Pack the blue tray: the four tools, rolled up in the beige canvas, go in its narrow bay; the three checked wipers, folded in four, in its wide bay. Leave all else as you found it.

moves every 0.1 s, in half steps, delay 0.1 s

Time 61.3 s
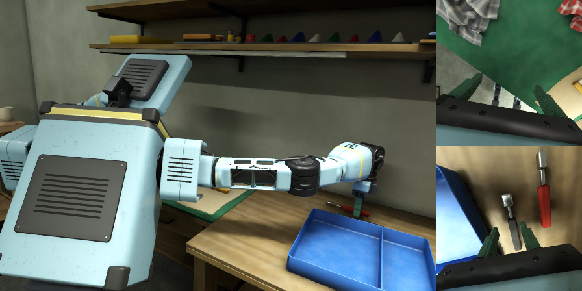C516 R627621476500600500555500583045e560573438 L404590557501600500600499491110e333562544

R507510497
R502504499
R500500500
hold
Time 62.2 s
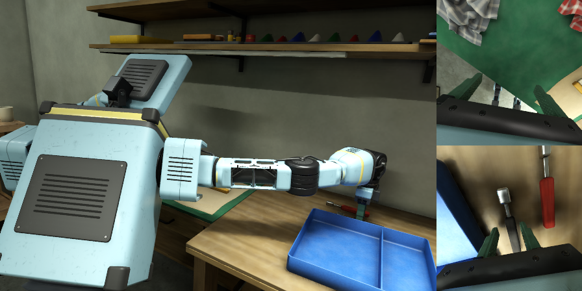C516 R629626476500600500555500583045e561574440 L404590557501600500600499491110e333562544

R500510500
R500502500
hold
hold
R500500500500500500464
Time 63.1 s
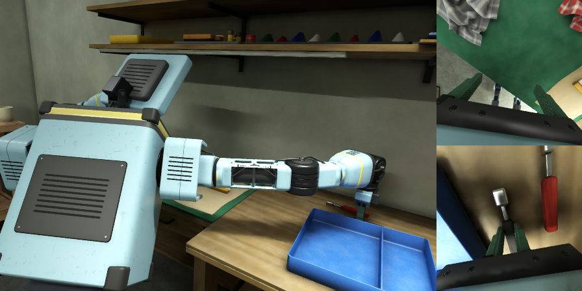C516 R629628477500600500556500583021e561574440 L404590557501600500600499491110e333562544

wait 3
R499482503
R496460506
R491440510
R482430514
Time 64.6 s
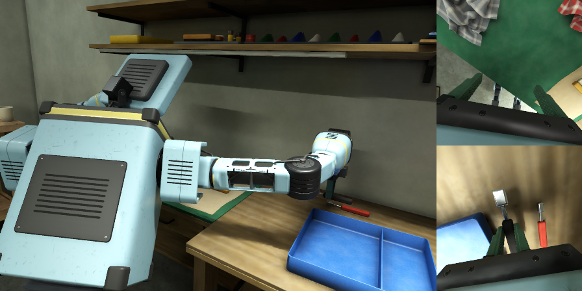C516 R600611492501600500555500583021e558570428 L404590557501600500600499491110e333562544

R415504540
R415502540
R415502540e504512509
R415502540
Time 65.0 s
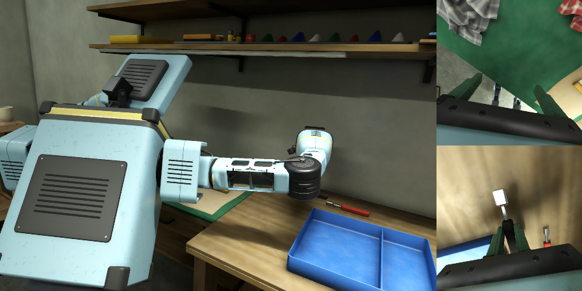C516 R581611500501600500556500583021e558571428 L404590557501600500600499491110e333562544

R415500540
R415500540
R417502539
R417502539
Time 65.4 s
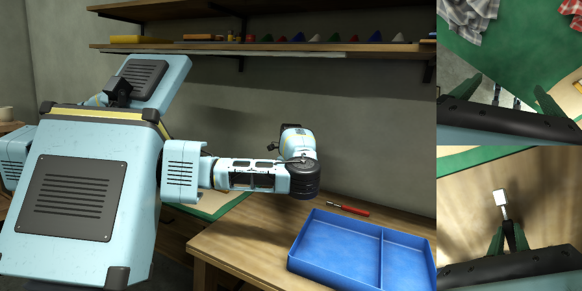C516 R562611509501600499555500583021e559572435 L404590557501600500600499491110e333562544

R417500539
R417500539
R417500539
R417500539
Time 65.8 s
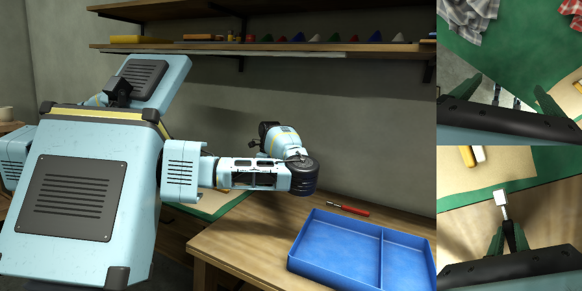C516 R544612518500600499556500583021e561575447 L404590557501600500600500491110e333562544

R417500539
R415500540500498500500
R417502539
R419502539e490512578
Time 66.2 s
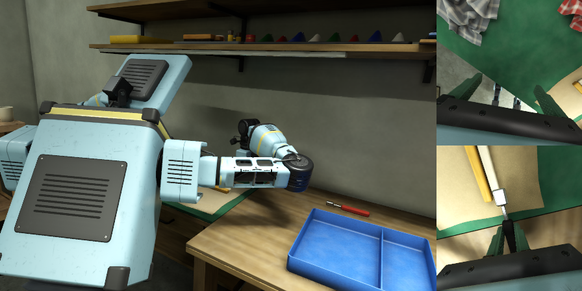C516 R525612526501600499555500584021e561579464 L404590557501600500600500491110e333562544

R420502536
R422506535
R433516532
R444526528
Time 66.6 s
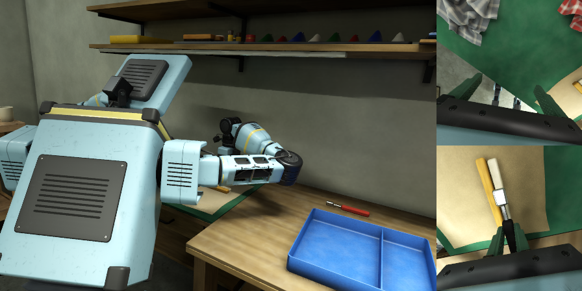C516 R507613534501600499555500584021e556582482 L404590557501600500600500491110e333562544

R460532519
R471532514
R481526510
R488522507
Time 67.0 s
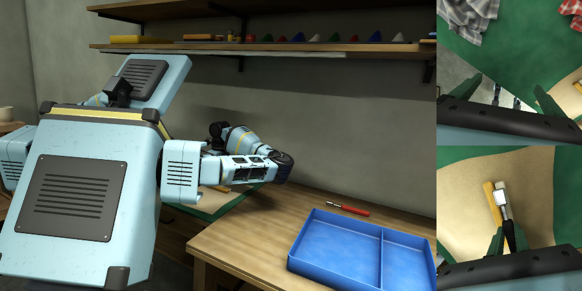C516 R499620539500600499555500584021e553585488 L404590557501600500600499491110e333562544

R493510505
hold
R500498500
hold
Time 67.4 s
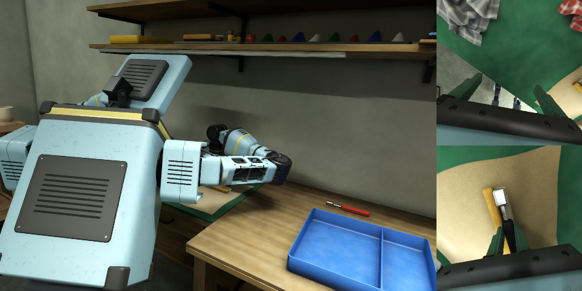C516 R498622539500600499555500584021e553586489 L404590557501600500600499491110e333562544

R500500500
R500502500
R500504500
hold
R500502500
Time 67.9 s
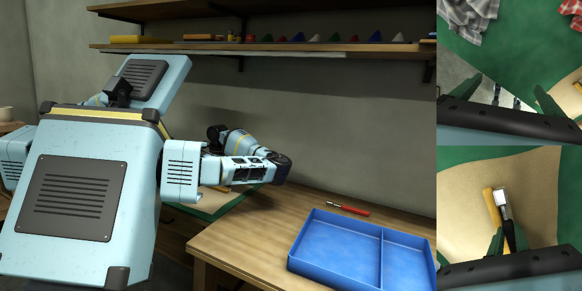C516 R498622539500600499555500584021e553586489 L404590557501600500600499491110e333562544

R500504500
R500504500
R500504500
R500504500
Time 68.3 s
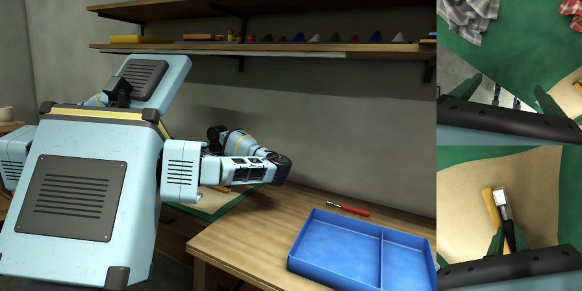C516 R498623540500600499555500584021e553587488 L404590557501600500600499491110e333562544

R502504499
hold
R500502500
R500504500
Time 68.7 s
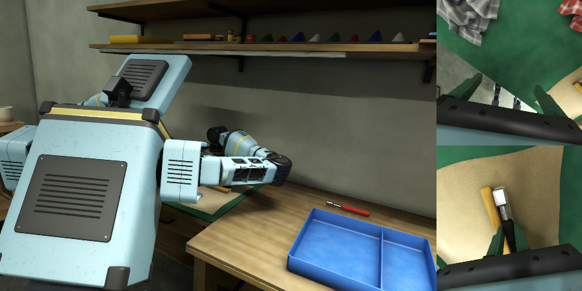C516 R498624540500600499555500584021e553587488 L404590557501600500600499491110e333562544

R500504500
R500504500
R500500500
hold
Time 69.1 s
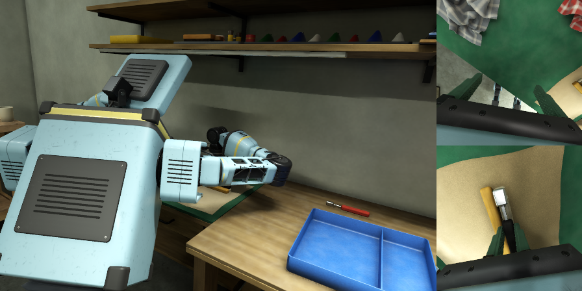C516 R498624540500600499555500584021e553587488 L404590557501600500600499491110e333562544

hold
hold
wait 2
R500500500500500500515
R500500500500500500510
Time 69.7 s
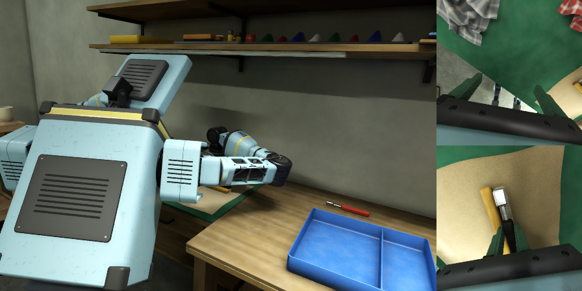C516 R498625540500600499555500584022e553587488 L404590557501600500600499491110e333562544

hold
hold
hold
hold
R500482500
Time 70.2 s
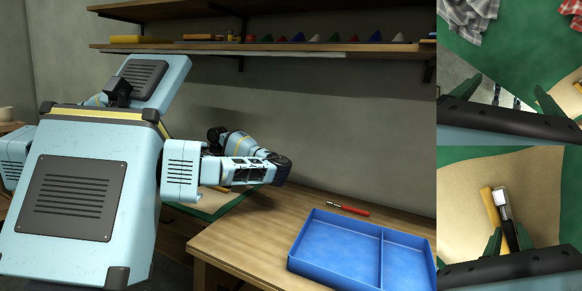C516 R498625540500600499555500584031e553587488 L404590557501600500600499491110e333562544

R502460499
R510442498
R526438494e510472487
R554456484e523470456
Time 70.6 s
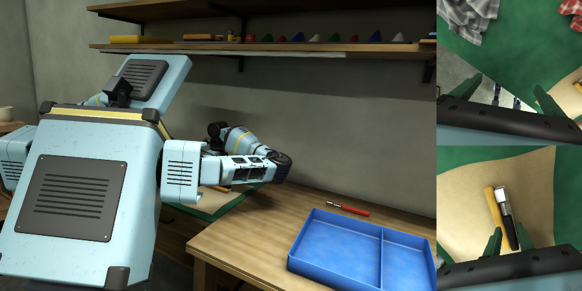C516 R500615539500600500555500584031e553583488 L404590557501600500600499491110e333562544

R577482476500500500503
R587496474
R589498473
R589498473
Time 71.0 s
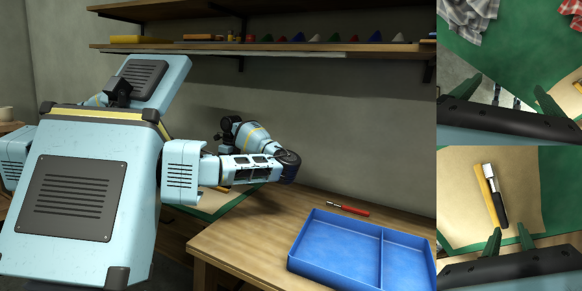C516 R517611534500600500555500584034e559580472 L404590557501600500600499491110e333562544

R589500473
R589500473
R589500473500500500503
R589500473
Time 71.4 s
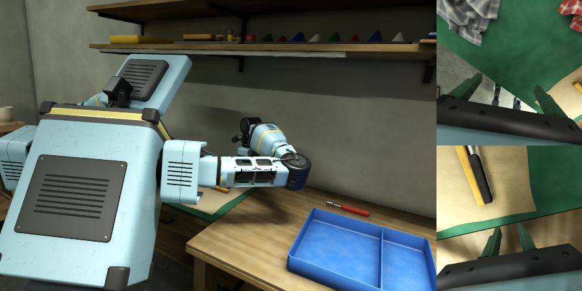C516 R536611528500600500555500584034e561577457 L404590557501600500600499491110e333562544

R588500472500500500503
R589500473
R587500474
R587500474
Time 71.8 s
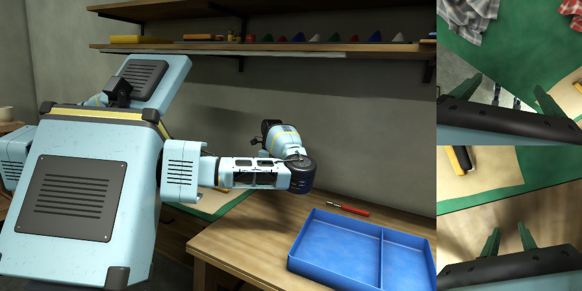C516 R556611522499600500555501584038e561575447 L404590557501600500600499491110e333562544

R589500473
R588500472499500498503
R589500473
R587498474
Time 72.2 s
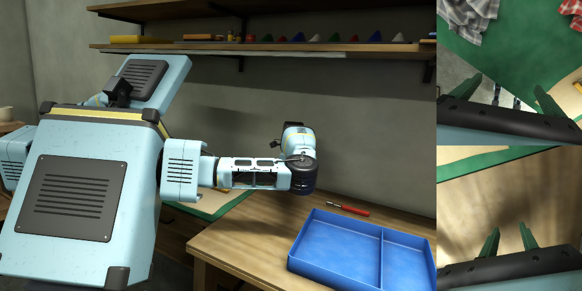C516 R576611516499600500554501584041e561573443 L404590557501600500600499491110e333562544

R587500474
R589500473
R587500474500500500503
R586500472
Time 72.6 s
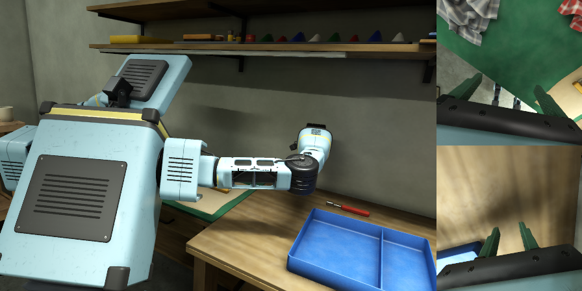C516 R595611511499600500555501584044e561574445 L404590557501600500600499491110e333562544

R587502474
R586506477
R580514479
R568526480
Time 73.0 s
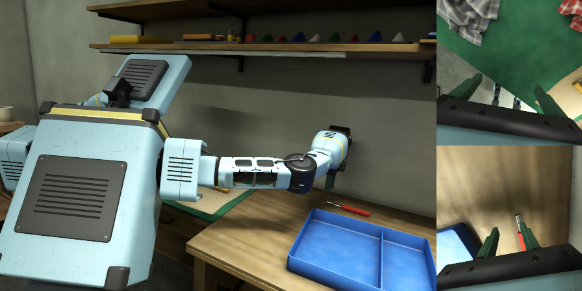C516 R614612505498600500555501584044e561576454 L404590557501600500600499491110e333562544

R555534486e500504541
R544536490e498500536
R533532495
R523526497
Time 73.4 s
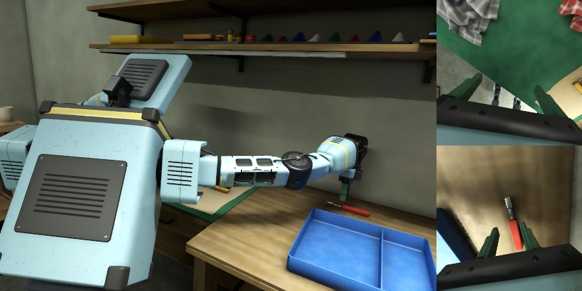C516 R626619501499600500555500584044e561577463 L404590557501600500600499491110e333562544

R516520497
hold
R503502501499500498500
hold
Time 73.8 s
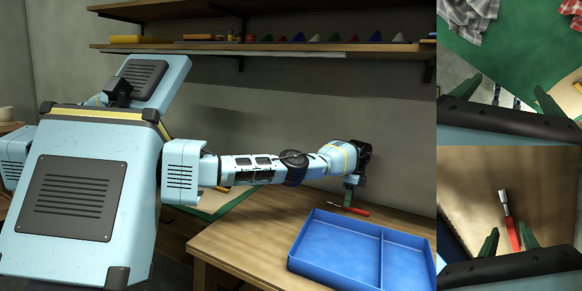C516 R628623501499600500555500584044e560577467 L404590557501600500600499491110e333562544

hold
R502512499
R502524499
R500526500
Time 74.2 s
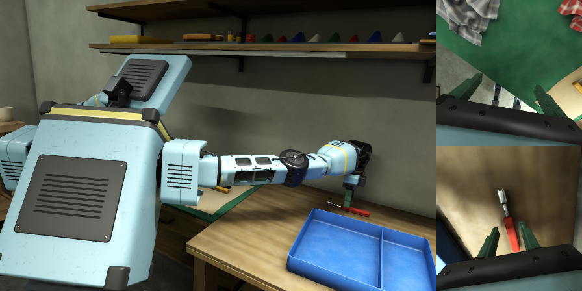C516 R629624501500600500555500584044e560578466 L404590557501600500600499491110e333562544

R501520502
R500510500
hold
R500500500
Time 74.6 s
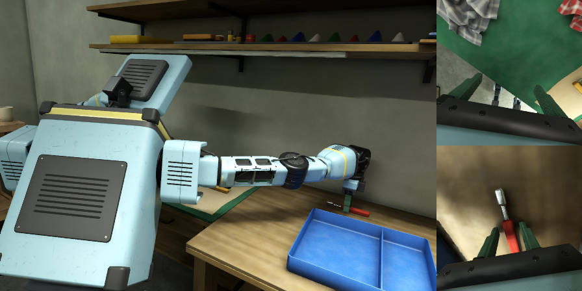C516 R629628501500600500555500584044e560579466 L404590557501600500600499491110e333562544

hold
R500500500499500498465
hold
hold
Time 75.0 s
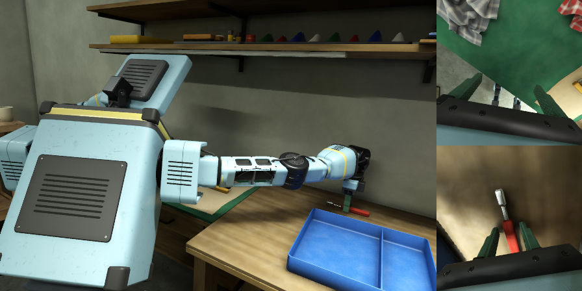C516 R629628501500600500555500584036e561579465 L404590557501600500600499491110e333562544

hold
hold
hold
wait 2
R496482500
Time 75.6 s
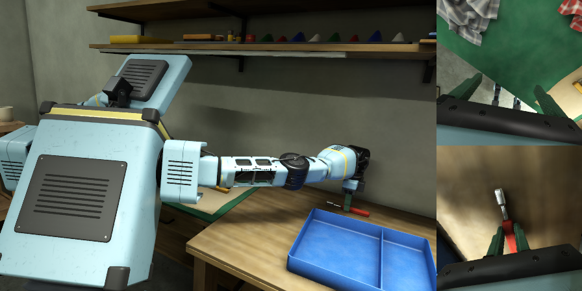C516 R629628501500600500555500584021e561579465 L404590557501600500600499491110e333562544

R489462500
R480442500
R470430502
R452440509501500502500
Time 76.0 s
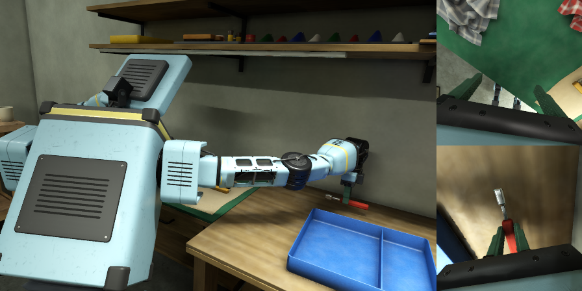C516 R624616501501600500555500584021e561577459 L404590557501600500600499491110e333562544

R435460515
R421480518
R411494520
R407500522
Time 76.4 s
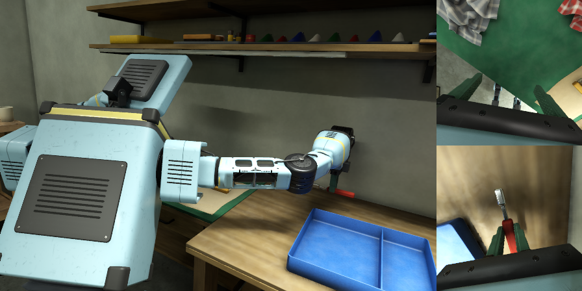C516 R608610505501600500555500584021e561574446 L404590557501600500600499491110e333562544

R408502524
R410502523
R411502525e498500486
R409502526e499502492
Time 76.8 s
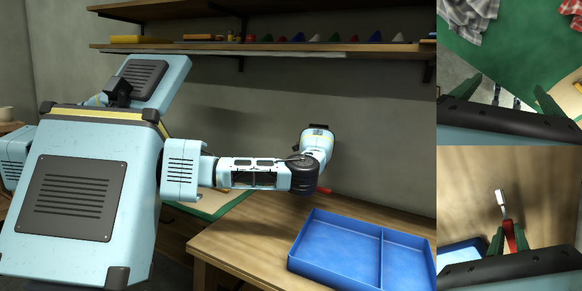C516 R588611510501600499555500584021e560573439 L404590557501600500600499491110e333562544

R409500526e500504496
R411500525
R409500526
R409502526501500502500
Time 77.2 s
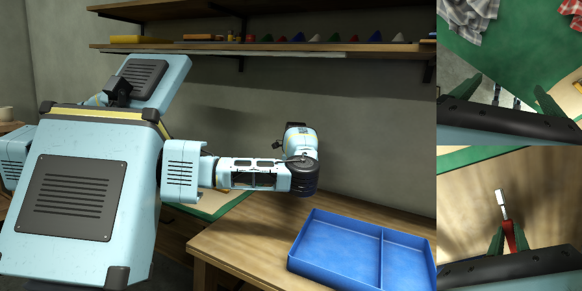C516 R567611515500600499555500584021e561573440 L404590557501600500600499491110e333562544

R411500525
R410500523
R408500524
R411500525
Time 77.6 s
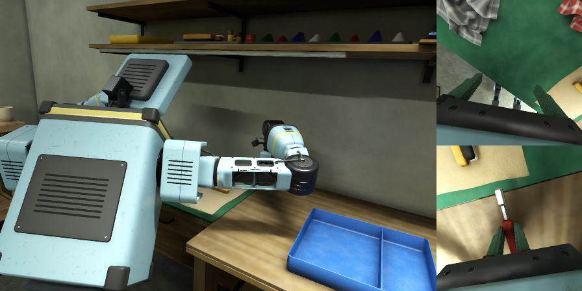C516 R547611520500600500555500584021e561574446 L404590557501600500600500491110e333562544

R411500525
R410500523501498502500
R412498522
R410500523
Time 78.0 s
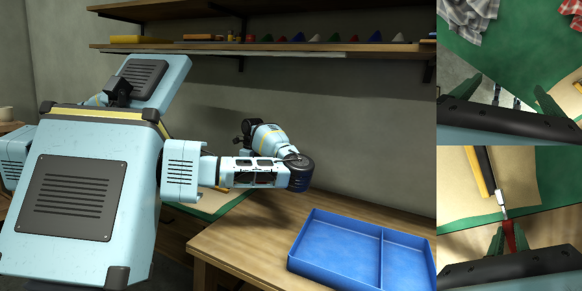C516 R528611525500600500554500584021e561577458 L404590557501600500600500491110e333562544

R410500523e492510573
R412500524
R416502522
R424512521
